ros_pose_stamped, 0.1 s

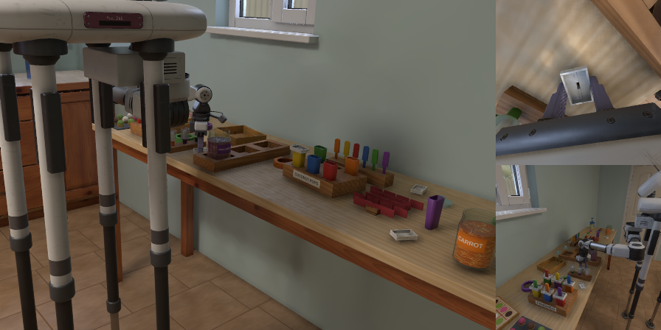R 566 275 876, -1 0 -100, -60 -80 1, 37. Base. Camera -494 -1172 1407, 64 70 -31, 75 -66 4
pose: {position: {x: 0.5660, y: 0.2752, z: 0.8759}, orientation: {x: 0.948, y: -0.317, z: -0.006, w: 0.001}}
gripper: {position: 0.0373}
base: {forward: 0.0000, left: 0.0000, turn_left: 0.000}

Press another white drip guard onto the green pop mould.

pose: {position: {x: 0.5660, y: 0.2752, z: 0.9099}, orientation: {x: 0.944, y: -0.329, z: -0.006, w: 0.001}}
gripper: {position: 0.0283}
base: {forward: 0.0001, left: 0.0001, turn_left: 0.000}
